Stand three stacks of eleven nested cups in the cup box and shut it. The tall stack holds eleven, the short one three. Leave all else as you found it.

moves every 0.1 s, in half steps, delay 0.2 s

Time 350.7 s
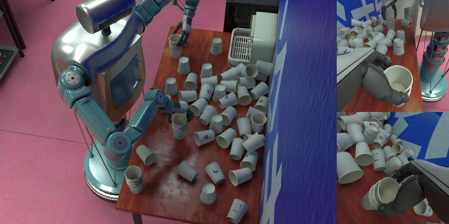C552 R504875533500600500599500516069t515505624i521589626m504589625e444825464 L504875669444582488472495596067t515496625i521413626m504414626e520775666

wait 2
R500498500 L500498500
R500488500 L500486500
R501476498 L502474501
R501474498 L503472507500502497500e505484486
R500478500 L506474516499504494500e503486490
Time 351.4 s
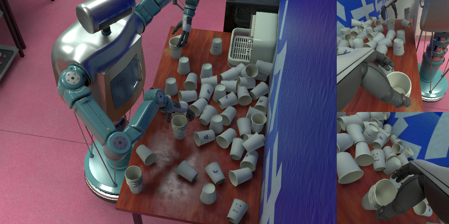C552 R504874533500600500599500516083t515498624i521595626m504596625e444825464 L504874669444582488472495596082t515502624i521405626m504405626e520774666

R500478500 L513474534498506489500e496488499
R499476502 L518476550498510482500e491494509
R499472502 L524484566499514477500
R500472500 L525496575499516474500
R500472500 L523518571499514474500
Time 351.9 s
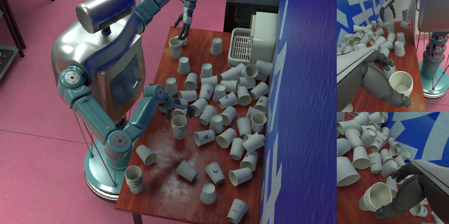C552 R504868533500600500599500516083t515498624i521595626m504596625e445821463 L507867676451587490476498597082t515502624i521405626m504405626e519770665

R500474500 L519538558498512479500
R500478500 L515554541501508486500
R502482501 L510560524501506491500
R500490500 L503558512
L502548504
